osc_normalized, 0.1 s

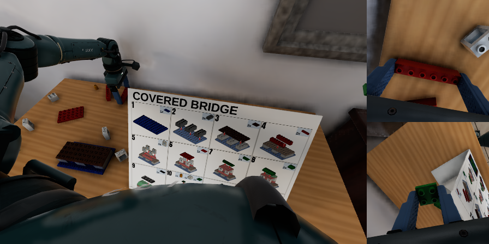R 440 -205 332, 1 1 -100, -99 16 -1, 31. L 533 491 23, 0 0 -100, -96 -29 0, 94. Base. Head 22 50. Camera 101 29 514, 59 24 -77, 37 -93 0

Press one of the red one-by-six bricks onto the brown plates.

[0.000, 0.000, 0.000, 0.000, 0.000, 0.000, 1.00, -0.075, -0.015, 0.078, 0.000, 0.000, 0.134, -0.54, 0.000, 0.000, 0.000, 0.000, 0.000]
